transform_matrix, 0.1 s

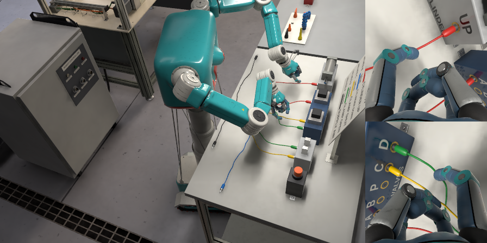R 447 -128 101, 41 -37 -83, -60 57 -55, 0, tips 0 16 97, 23 0 123, 0 -16 72, -23 0 123. L 536 133 101, 55 3 -83, 83 5 55, 0, tips 0 -16 97, 23 0 123, 0 16 72, -23 0 123. Base. Camera 319 -1294 1437, -21 63 -75, 98 13 -16
right matrix: -0.681 -0.604 0.413 0.447 -0.732 0.574 -0.367 -0.128 -0.015 -0.552 -0.834 0.101; gripper: 0.000; thumb: 0.000 0.016 0.097; index: 0.023 0.000 0.123; middle: 0.000 -0.016 0.072; ring: -0.023 0.000 0.123
left matrix: -0.060 0.832 0.551 0.536 0.998 0.049 0.034 0.133 0.002 0.552 -0.834 0.101; gripper: 0.000; thumb: 0.000 -0.016 0.097; index: 0.023 0.000 0.123; middle: 0.000 0.016 0.072; ring: -0.023 0.000 0.123
base: 0.000 0.000 0.000

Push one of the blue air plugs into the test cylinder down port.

right matrix: -0.781 -0.514 0.354 0.415 -0.624 0.656 -0.424 -0.171 -0.014 -0.552 -0.834 0.102; thumb: 0.000 0.024 0.085; middle: 0.000 -0.017 0.080
left matrix: -0.190 0.819 0.542 0.520 0.982 0.157 0.107 0.133 0.003 0.552 -0.834 0.103; thumb: 0.000 -0.023 0.085; index: 0.023 0.000 0.124; middle: 0.000 0.017 0.079
